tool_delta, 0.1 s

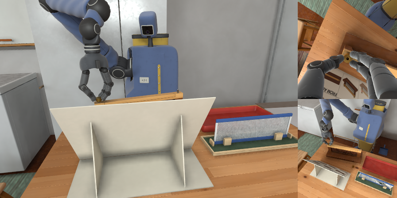R -221 239 734, -1 100 1, 82 0 58, 15, tips 0 -21 176, 15 16 177, -15 18 178. Base. Camera 1283, -1 33 94, 100 2 0

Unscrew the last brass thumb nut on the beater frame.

R498501500500499453485t500512495i500493497m500492497
